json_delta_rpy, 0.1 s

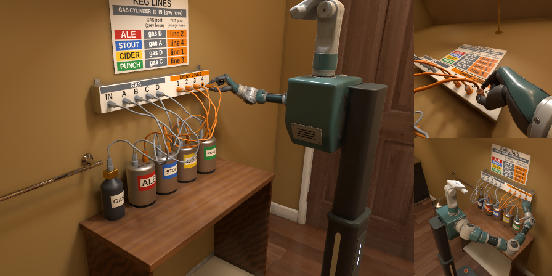R 688 -138 450, 61 77 -19, -3 26 96, 5, tips 15 33 124, 15 61 125, 7 45 62, -10 43 55, -22 42 50. Base. Camera -442 1031 727, 67 -67 -32, -71 -71 1

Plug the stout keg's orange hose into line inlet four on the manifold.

{"arm": {"grip": 0.00}}
